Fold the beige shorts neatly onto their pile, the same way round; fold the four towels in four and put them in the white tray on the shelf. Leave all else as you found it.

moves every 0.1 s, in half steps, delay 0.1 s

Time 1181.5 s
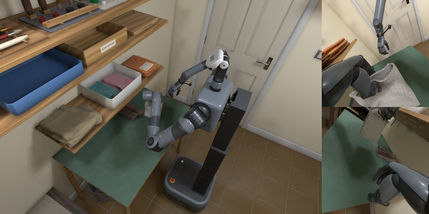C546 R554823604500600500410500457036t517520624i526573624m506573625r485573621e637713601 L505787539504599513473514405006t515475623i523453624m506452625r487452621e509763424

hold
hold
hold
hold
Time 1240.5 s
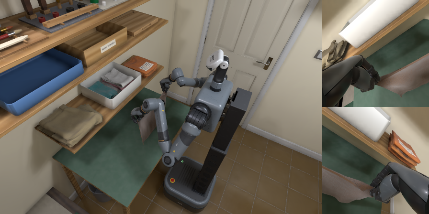C546 R526769555508599492423511562000t516532623i524549625m506549625r487548621e609765583 L481769475511599496591489460000t514453620i524452623m506440624r487450621e534775408

R506500497497500494500e497492506 L506500497
L500500500499500499500
hold
hold
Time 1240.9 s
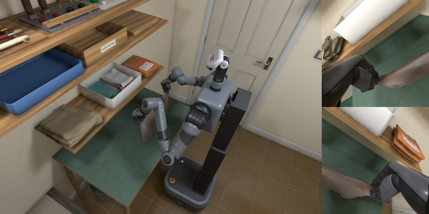C546 R529770554515598488424519562000t516532623i524549625m506549625r487548621e608763584 L483770474517598492590481460000t514453620i524452623m506440624r487450621e533775409

R499518501503498503500 L497518503503500503500
R493534504505498506500 L494534505504500507500
R487538507505498509500 L488536508505502509500
R481532509507498510500 L483530511505502509500
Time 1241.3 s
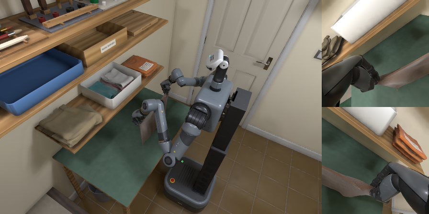C546 R528773554513599490423516562000t516532623i524549625m506549625r487548621e611763584 L482773474515599494590484460000t514453620i524452623m506440624r487450621e536776407

R474526516507496510500 L474528516504502510500
R468522519507496510500 L468524519504502510500
R468522519505498509500 L467522520504502510500
R468520519507498507500 L468520519505502509500
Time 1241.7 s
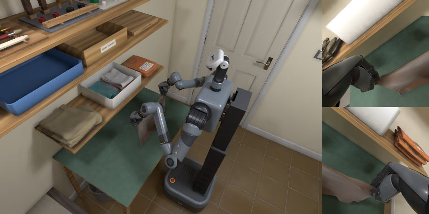C546 R522779557506600495421508561000t516532623i524549625m506549625r487548621e614762585 L477780478508600497590491458000t514453620i524452623m506440624r487450621e538776405

R468518519505498506500 L468520516505502509500
R470518517504498507500 L470520517505502509500
R470522517505498509500 L470520517505502509500
R470522517505498509500 L470522517504502510500
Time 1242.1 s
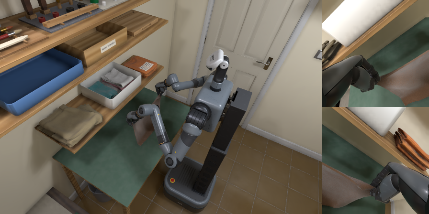C546 R515784561502600499420502560000t516532623i524550625m506549625r487548621e612762585 L470784482502600500590498456000t514453620i524452623m506440625r487450621e538776406

R470522517505498509500 L470524517504502510500
R471524516505498509500 L471524516505502509500
R471526516505498509500e497498503 L471524516505500509500
R473526515505498509500 L474526516505500509500
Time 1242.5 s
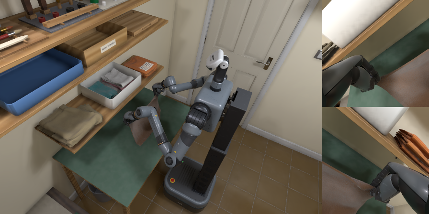C546 R508789565496600503419495559000t516532623i524550625m506549626r487548621e612763585 L463789485495600503589505455000t514452620i524452623m506440625r487450621e538776407

R474528516505498509500 L474528516505502509500
R475528515505498509500 L475530515505502509500
R477532513505498509500 L477530513504502510500
R478532512505498509500 L478532512505502509500
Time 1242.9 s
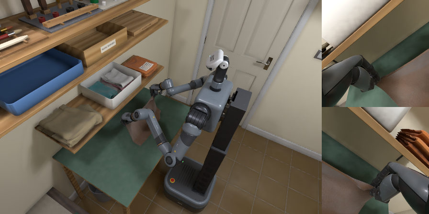C546 R502795568490599507419488557000t516533623i524550625m506549626r487548621e611763585 L457795489489599506588512454000t514452620i524452623m506440625r487450621e538777408

R478534512505500509500 L478534512505500509500
R480536511505498509500 L478536512504500507500
R483536511505498509500 L481536509504502507500
R485536511505498506500 L484536509504502507500
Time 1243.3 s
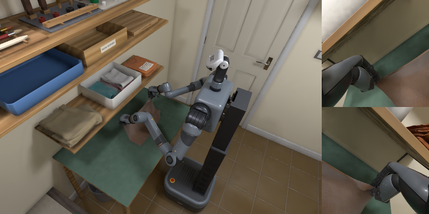C546 R497802571484598511419481556000t516533623i524550625m506549626r487548621e610765583 L452803492484598509587519454000t514452620i524452623m506440625r487450621e539778410

R488540508505498506500 L487538507504502507500
R489538505504498507500e500504494 L490538507504502507500
R493524504 L493524504
hold
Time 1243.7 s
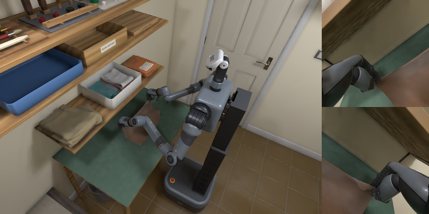C546 R494811573480597514419475554000t516533623i524550625m506549626r487548621e610767581 L449811494479597512585524453000t514452620i524452623m506440625r487450621e541779411

hold
hold
L501500499
hold
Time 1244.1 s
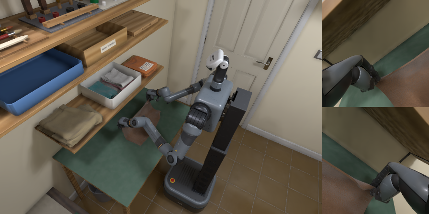C546 R494812573479597514420475554000t516533623i524550625m506549626r487548621e610767581 L449812494479597513585525453000t514452620i524452623m506440625r487450621e541779412

hold
hold
hold
R509478495497500497500 L509478495499500499500
R517458489496498493500 L517458489496500496500
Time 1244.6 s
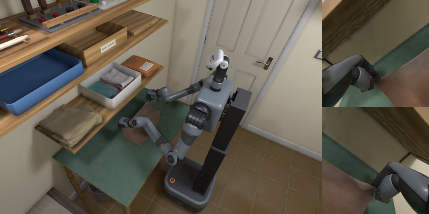C546 R494811573479597514420475554000t516533623i524550625m506549626r487548621e610766581 L449812494479597513585525453000t514452620i524452623m506440625r487450621e541779412

R523448487496498493500 L523450487493502493500
R524450488496500493500 L526452487495502491500
R524454488495500491500 L525452485495500491500e485488481
R525456485493498490500 L525454485495500491500
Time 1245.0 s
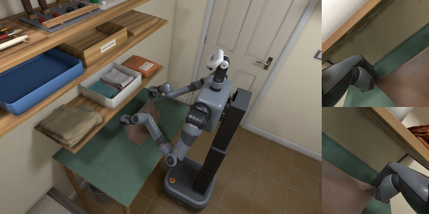C546 R499801570484598510418481554000t516533623i524550625m506549626r487548621e612764583 L454801491484598509585519452000t514452620i524452623m506440625r487450621e540778408

R525456485493498490500 L525454485493500490500
R526458484493498490500e500484514 L527454483492500488500
R529460484495498489500 L527456483492500488500
R530462485493498487500 L529458484495500489500
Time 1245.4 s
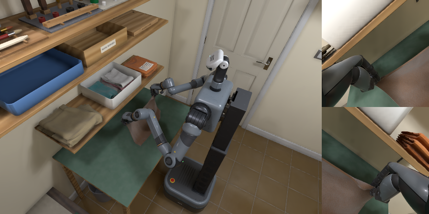C546 R505792567491599505416490554000t516533623i524550625m506549626r487548621e612761586 L460791487491599505587510451000t514452620i524452623m506440625r487450621e537776406

R529462484492498488500 L530458483495500489500
R530464483493496490500 L532458481492502488500
R532464481493496487500 L532458481492502488500
R532464481492498486500 L530458483492500486500
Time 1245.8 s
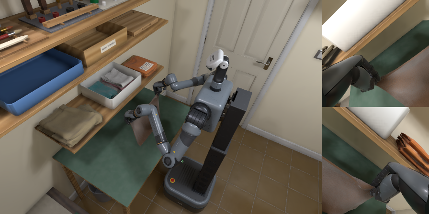C546 R512784563499600500415499552000t517533623i524550625m506549625r487548621e613759588 L467782483499600500587501450000t514452620i524452623m506440625r487450621e535774405

R530462483491498484500 L532458481491500484500
R532464481491496484500 L532458481489500483500
R535466481489496483500 L533460480489500483500
R535470481489498483500e486492505 L533464480489500483500
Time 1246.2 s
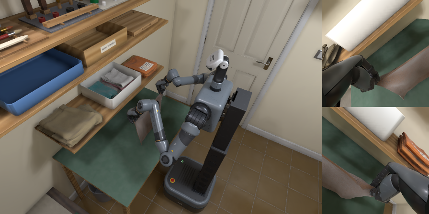C546 R519776559510599494414512550000t517532623i524550625m506549625r487548621e611758589 L474773479510599494586488451000t514452620i524452623m506440625r487450621e530773406

R536480480491498481500 L536474480488500481500e476486503
R538490479489498480500 L538482479489500480500e475478488
R540498476487498477500e496494504 L539488477488500478500e466456458
R542500475487500477500e500482514 L542494475487500477500e460436439
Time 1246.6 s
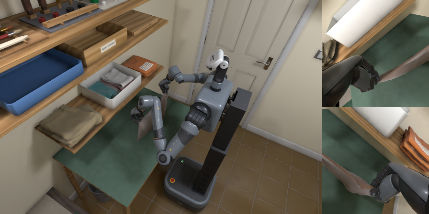C546 R528772554524596486416528547000t517532623i524549625m506549625r487548621e609757589 L483768475524596487583473452000t513452620i524452623m506440625r487450621e526770406

R543502476488500476500e504470521 L545498472485498475500e467430438
R543504476487500477500e506464524 L543498473487498477500e478440450
R527504485491500484500e505474517 L527498485491500484500e488464473
R510502496 L510500496e495486491
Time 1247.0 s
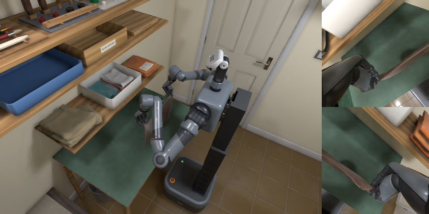C546 R537773549540589478422545544000t517532623i524549625m506548625r487548621e610752593 L492767469538589477578455456000t513452620i524452623m506440625r487450621e519757394

hold
hold
hold
hold
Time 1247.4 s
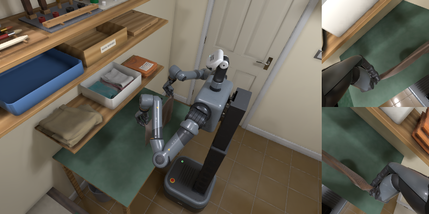C546 R538773549541588477423547543000t517532623i524549625m506548625r487548621e610751594 L493767469540589476577453456000t513452620i524452623m506440625r487450621e519755393

hold
hold
hold
hold
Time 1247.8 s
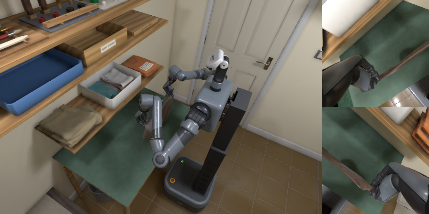C546 R538773549541588477423547543000t517532623i524549625m506548625r487548621e610751594 L493767469540589477577454456000t513452620i524452623m506440625r487450621e519755393

hold
hold
hold
hold
